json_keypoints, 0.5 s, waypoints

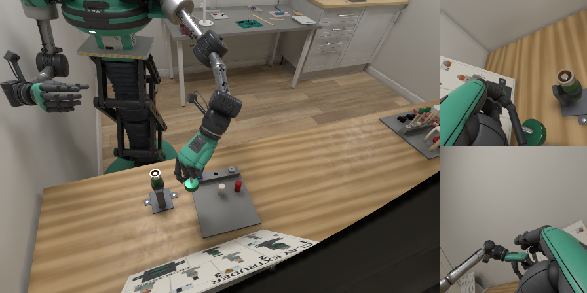R 433 48 353, -27 96 -6, 86 27 43, 96, tips 15 -12 123, 21 106 124, 4 106 125, -13 107 122, -28 104 102. L 597 364 204, -1 1 -100, -72 69 1, 33, tips 15 -15 124, 15 -80 126, 7 -45 63, -10 -42 56, -22 -42 51. Camera 995 408 737, -69 5 -73, 1 100 7
{"right": {"points": [465.5, -67.1, 359.4, 382.8, 32.5, 328.0, 482.8, 63.8, 377.7], "thumb": [14.9, -12.0, 123.1], "index": [21.1, 105.6, 124.2], "middle": [3.9, 106.3, 125.3], "ring": [-12.5, 106.7, 121.6], "little": [-28.1, 104.4, 102.2]}, "left": {"points": [597.6, 363.4, 323.8, 577.9, 382.2, 204.0, 615.9, 346.0, 203.6], "thumb": [14.6, -14.6, 124.3], "index": [15.4, -79.7, 125.5], "middle": [6.6, -44.6, 62.8], "ring": [-10.0, -42.5, 55.8], "little": [-22.0, -41.8, 50.7]}}

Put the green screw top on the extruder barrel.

{"right": {"points": [465.5, -67.3, 359.7, 382.8, 32.4, 328.2, 482.8, 63.6, 377.9]}, "left": {"points": [604.8, 266.2, 355.7, 597.8, 284.1, 235.8, 610.6, 248.8, 235.6], "thumb": [16.9, -36.2, 120.4], "index": [17.2, -58.9, 121.7], "middle": [6.6, -44.6, 62.7], "ring": [-10.5, -42.0, 56.4], "little": [-21.7, -41.8, 50.6]}}
